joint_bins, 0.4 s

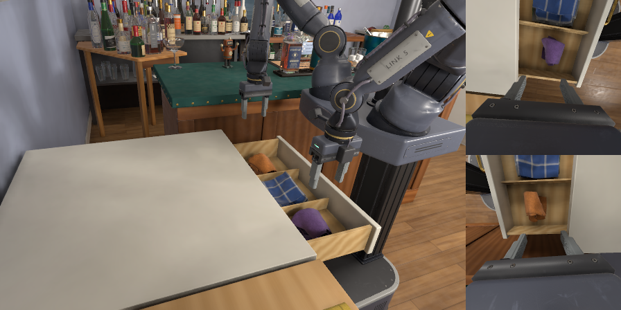R joints 43 37 37 132 -75 40 -33, 322 -241 887, 0 3 -100, 100 -2 0, 70. L joints 27 38 26 127 -68 37 -34, 351 209 886, 0 -4 -100, -100 2 0, 70. Torso joints 584. Base. Camera 837 680 1301, -37 -79 -49, -91 41 4

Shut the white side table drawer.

129 127 128 130 127 127 129 162 128 127 128 130 127 127 130 162 128 120 128 128
